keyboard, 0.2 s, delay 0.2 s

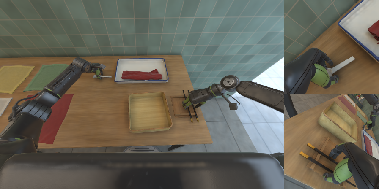R 294 562 275, 1 100 0, -100 1 -3, 51, tips 15 14 125, 23 80 125, 7 81 125, -10 40 66, -21 39 59. L -305 571 530, -1 100 1, -1 1 -100, 19, tips 15 -23 124, 15 -70 125, 6 -43 74, -10 -40 66, -22 -39 60. Base. Head 0 57. Camera 586, 0 84 54, 100 0 0

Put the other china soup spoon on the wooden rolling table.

R> f2 L> thumb 1 -1 1
